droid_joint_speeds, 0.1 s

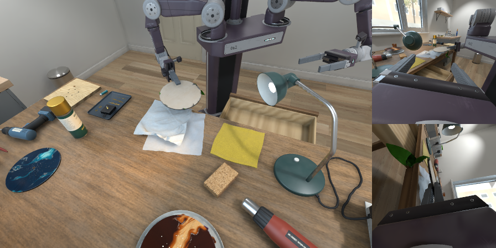R joints 118 77 109 58 80 -95, 180 -427 839, 99 8 -13, 13 2 99, 5. L joints 23 71 78 60 102 14, 424 103 935, -15 -99 -7, -96 16 -21, 110. Torso joints 627. Camera 940 -587 1351, -67 16 -72, 31 95 -8

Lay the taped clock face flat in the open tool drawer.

[-0.46, -0.27, 0.33, -0.19, -0.18, -0.04, 0.94, 0.00, 0.00, 0.00, 0.00, 0.00, 0.00, 0.00, 0.000]
